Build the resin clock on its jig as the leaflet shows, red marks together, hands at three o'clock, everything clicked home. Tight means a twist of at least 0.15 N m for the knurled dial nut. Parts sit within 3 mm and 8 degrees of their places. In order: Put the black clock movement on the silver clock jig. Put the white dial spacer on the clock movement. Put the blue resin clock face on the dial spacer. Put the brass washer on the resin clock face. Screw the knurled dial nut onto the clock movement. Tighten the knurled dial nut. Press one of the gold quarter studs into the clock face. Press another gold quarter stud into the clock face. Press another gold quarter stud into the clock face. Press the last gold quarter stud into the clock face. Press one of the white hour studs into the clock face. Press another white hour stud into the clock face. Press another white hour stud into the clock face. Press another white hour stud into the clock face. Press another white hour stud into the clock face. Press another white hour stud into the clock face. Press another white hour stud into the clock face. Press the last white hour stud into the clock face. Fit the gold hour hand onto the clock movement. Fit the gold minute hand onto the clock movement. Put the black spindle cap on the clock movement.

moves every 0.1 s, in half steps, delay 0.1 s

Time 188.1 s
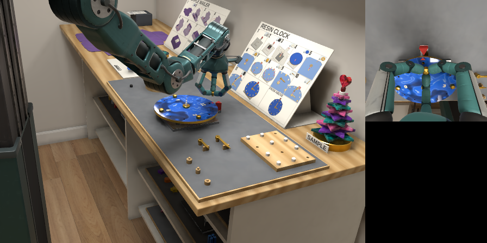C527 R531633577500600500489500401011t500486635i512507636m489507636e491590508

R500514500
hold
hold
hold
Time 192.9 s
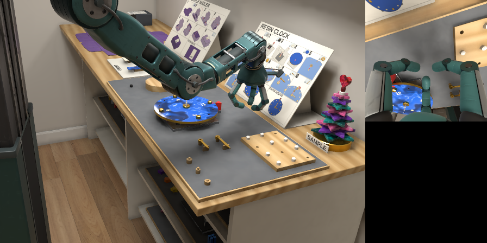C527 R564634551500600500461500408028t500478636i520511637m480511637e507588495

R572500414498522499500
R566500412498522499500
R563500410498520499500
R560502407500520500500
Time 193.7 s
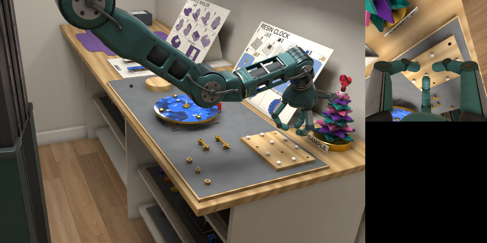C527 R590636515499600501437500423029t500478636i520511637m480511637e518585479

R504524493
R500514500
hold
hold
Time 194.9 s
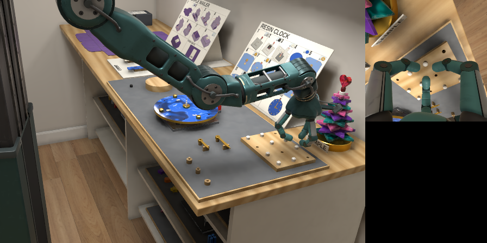C527 R591642513500600500435500424026t500479636i519511636m481511637e517586478

R500528503t500500499i499499500m501499500
R500518500t500503498i495497497m505497497
Rt500499502i501501502m498501502
Rt500501500i497498499m503498499
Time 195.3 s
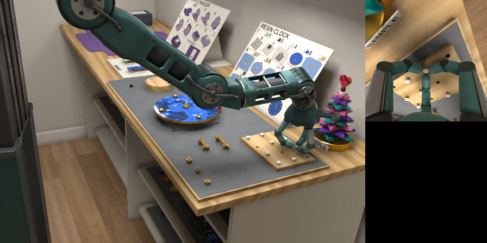C527 R591647514500600500435500424017t500482634i515508634m486508634e518585478

Rt500499502i502501503m497501502
Rt500502501i500500502m501500502
Rt500504501i497499502m503499502
hold
Rt500505500i495497500m505497500
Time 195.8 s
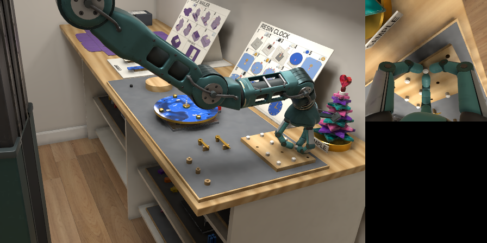C527 R591647514500600500435500424013t500485636i513507637m488507637e518585478

Rt500504500i495497499m505497499
Rt500499500i495497499m505497499
Rt500503497i495497495m505497495
Rt500508494i490494491m510494491
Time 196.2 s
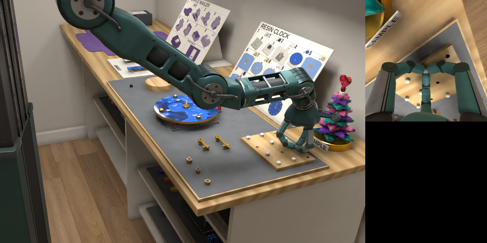C527 R591647513500600500435500424008t500486637i510506637m490506637e518585478

R499498502t500512491i486492486m514492486
R499478502500498500500i486492488m514492488
R498458506500494500500t500510493
R489442527500488500500
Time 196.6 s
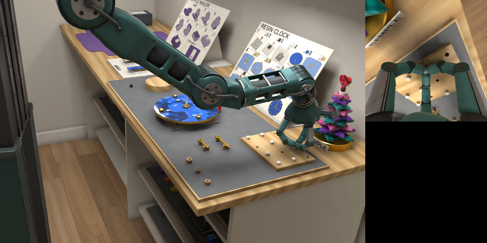C527 R591644514500600500436500424007t500488635i510506636m490506636e517586478

R475436552500482500500
R465446572500480500500
R456462586500478500500
R448478589499478502500
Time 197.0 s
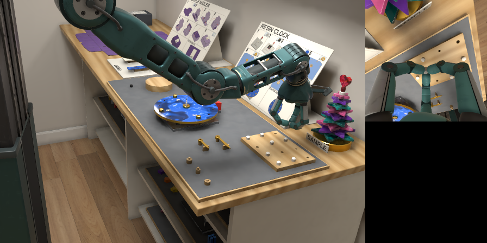C527 R584632528501600500448500415007t500488635i510506636m490506636e516585485

R445486589500478503500
R441494586502478501500
R437496583500478500500
R433500582500478500500
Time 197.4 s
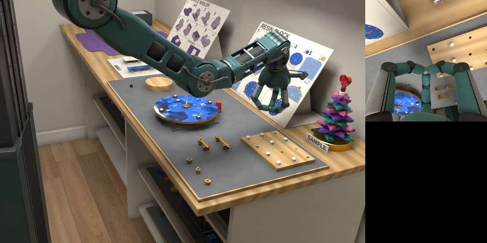C527 R573630544500600500461500408007t500488635i510506636m490505636e512584492

R431500581500478500500
R428500578502480501500
R427500574502480501500
R423500569500478500500
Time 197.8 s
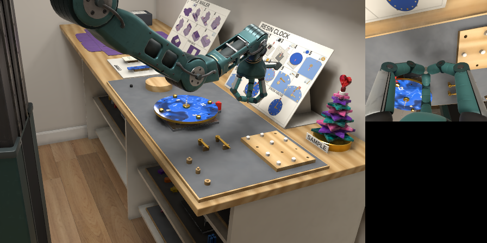C527 R556630564500600500477500403007t500488635i510506636m490506636e504584502

R420500566500478500500
R416498565502478501500
R415500563502478501500
R414502559500478500500
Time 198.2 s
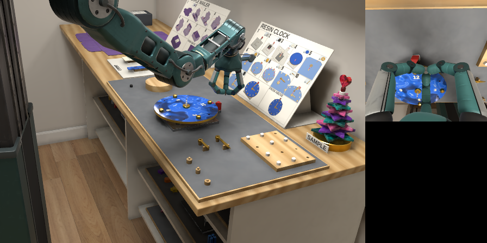C527 R540629576500600500492500400007t500488635i510506636m490505636e499584508

R416506553500480500500
R430514541502484501500
R450524526502488501500
R474526513500492500500
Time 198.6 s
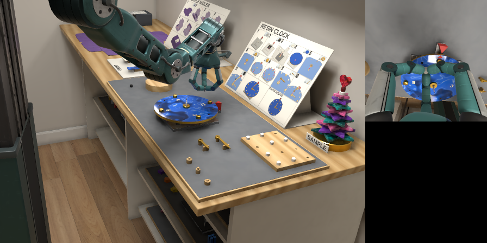C527 R524632586500600500505500400007t500488635i510506636m490505636e491585513

R493522502
hold
R503504500
hold
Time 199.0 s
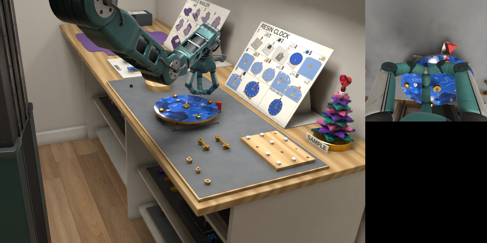C527 R522636587500600500508500400007t500488635i510506636m490505636e489585514

R500500500
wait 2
R500508500
R501516498
R501520498
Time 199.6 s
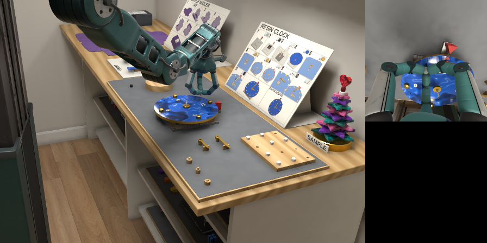C527 R522637587500600500508500400007t500488635i510506636m490506636e489586513

R501518498i487491489m513491489
Ri487491489m513491489
Ri487491489m513491489
R500500500i487491489m513491489
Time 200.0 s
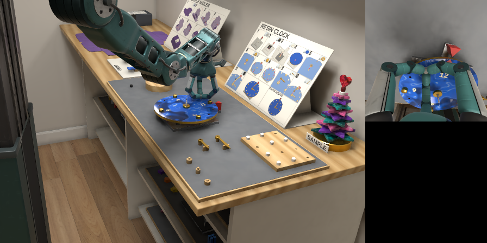C527 R523640587500600500508500400007t500488636i510506636m490505636e489586513

Ri487491489m513491489
R500502500i487491489m513491489
R498506499i487491489m513491489
R498508496i487491489m513491489
R498512496i487491489m513491489
R498514496i487491489m513491489
